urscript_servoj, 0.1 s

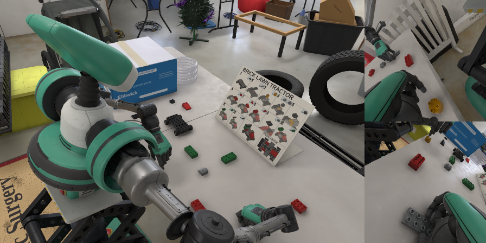R joints 69 95 -83 92 133 -66 -104, 380 -456 736, 0 0 -100, 14 99 0, 19, tips 17 19 106, 18 63 107, 6 44 74, -10 40 66, -21 39 60. L joints 56 35 -68 132 65 -72 -15, 298 -49 792, 0 0 -100, 15 99 0, 35, tips 15 -12 125, 15 -81 125, 6 -43 75, -10 -40 66, -21 -39 60. Torso joints 173. Base. Camera -144 -707 1629, 52 60 -62, 76 -65 1
servoj([1.2001, 1.6534, -1.4546, 1.6018, 2.3248, -1.1434, -1.8188]) # right
rq_move(204) # right
set_thumb([0.017, 0.019, 0.106]) # right
set_index([0.018, 0.063, 0.107]) # right
set_middle([0.006, 0.044, 0.074]) # right
set_ring([-0.010, 0.040, 0.066]) # right
set_little([-0.021, 0.039, 0.060]) # right
servoj([0.9826, 0.6079, -1.1848, 2.2964, 1.1375, -1.2536, -0.2569]) # left
rq_move(163) # left
set_thumb([0.015, -0.012, 0.125]) # left
set_index([0.015, -0.081, 0.125]) # left
set_middle([0.006, -0.043, 0.075]) # left
set_ring([-0.010, -0.040, 0.066]) # left
set_little([-0.021, -0.039, 0.060]) # left
set_torso([0.173])
set_base([0.000, 0.000, 0.0000])

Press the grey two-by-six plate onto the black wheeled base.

servoj([1.1996, 1.6523, -1.4555, 1.6002, 2.3247, -1.1423, -1.8202]) # right
rq_move(248) # right
set_thumb([0.017, 0.026, 0.105]) # right
set_index([0.019, 0.059, 0.105]) # right
set_middle([0.006, 0.044, 0.071]) # right
set_ring([-0.010, 0.040, 0.063]) # right
set_little([-0.020, 0.039, 0.057]) # right
rq_move(162) # left
set_ring([-0.010, -0.040, 0.065]) # left
